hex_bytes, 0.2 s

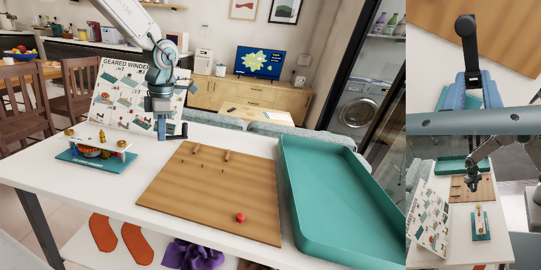R -97 280 522, 1 100 0, 26 0 -97, 20. Camera 406, 4 46 89, 100 -10 0

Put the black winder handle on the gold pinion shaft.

57A70D7917F57F39B3E83
